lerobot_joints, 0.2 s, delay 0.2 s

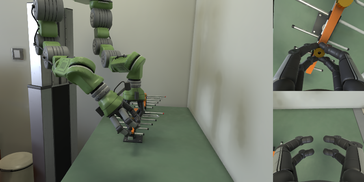R joints 30 -17 78 31 61 -81 51, 607 -336 176, 63 29 -71, 42 -91 0, 22, tips 19 -19 131, 18 19 131, -18 19 131, -18 -19 131. L joints -38 12 45 41 42 -121 -56, 478 -111 119, -1 0 -100, 71 70 0, 0, tips 20 8 144, 18 -7 144, -18 -3 143, -18 3 143. Torso joints 805. Base. Camera 907 -942 444, -44 88 -20, 89 45 4
{"right_j1.pos": 29.9, "right_j2.pos": -17.2, "right_j3.pos": 78.2, "right_j4.pos": 31.5, "right_j5.pos": 61.0, "right_j6.pos": -80.6, "right_j7.pos": 51.4, "right_grip.pos": 18, "right_thumb_x.pos": 18.5, "right_thumb_y.pos": -19.1, "right_thumb_z.pos": 130.7, "right_index_x.pos": 18.4, "right_index_y.pos": 19.1, "right_index_z.pos": 130.9, "right_middle_x.pos": -18.4, "right_middle_y.pos": 19.1, "right_middle_z.pos": 130.7, "right_ring_x.pos": -18.4, "right_ring_y.pos": -19.1, "right_ring_z.pos": 130.8, "left_j1.pos": -37.6, "left_j2.pos": 11.6, "left_j3.pos": 45.2, "left_j4.pos": 41.2, "left_j5.pos": 42.0, "left_j6.pos": -121.4, "left_j7.pos": -56.1, "left_grip.pos": 0, "left_thumb_x.pos": 20.0, "left_thumb_y.pos": 8.1, "left_thumb_z.pos": 144.4, "left_index_x.pos": 18.4, "left_index_y.pos": -7.5, "left_index_z.pos": 144.2, "left_middle_x.pos": -18.4, "left_middle_y.pos": -2.6, "left_middle_z.pos": 143.2, "left_ring_x.pos": -18.4, "left_ring_y.pos": 3.1, "left_ring_z.pos": 142.9, "t1.pos": 804.7, "forward.pos": 0.0, "left.pos": 0.0, "turn_left.pos": 0.0}

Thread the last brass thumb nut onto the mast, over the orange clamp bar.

{"right_j1.pos": 29.8, "right_j2.pos": -17.0, "right_j3.pos": 78.1, "right_j4.pos": 31.4, "right_j5.pos": 60.9, "right_j6.pos": -80.5, "right_j7.pos": 51.4, "right_grip.pos": 18, "right_thumb_x.pos": 18.5, "right_thumb_y.pos": -19.6, "right_thumb_z.pos": 130.6, "right_index_x.pos": 18.4, "right_index_y.pos": 19.0, "right_index_z.pos": 131.0, "right_middle_x.pos": -18.4, "right_middle_y.pos": 19.4, "right_middle_z.pos": 130.5, "right_ring_x.pos": -18.4, "right_ring_y.pos": -19.0, "right_ring_z.pos": 130.9, "left_j1.pos": -37.4, "left_j2.pos": 13.5, "left_j3.pos": 40.0, "left_j4.pos": 46.5, "left_j5.pos": 43.8, "left_j6.pos": -125.0, "left_j7.pos": -106.3, "left_grip.pos": 4, "left_thumb_x.pos": 19.0, "left_thumb_y.pos": 14.2, "left_thumb_z.pos": 145.5, "left_index_x.pos": 18.4, "left_index_y.pos": -11.6, "left_index_z.pos": 145.4, "left_middle_x.pos": -18.4, "left_middle_y.pos": -11.7, "left_middle_z.pos": 145.2, "left_ring_x.pos": -18.4, "left_ring_y.pos": 12.2, "left_ring_z.pos": 145.0, "t1.pos": 804.8, "forward.pos": 0.1, "left.pos": -0.1, "turn_left.pos": 0.0}
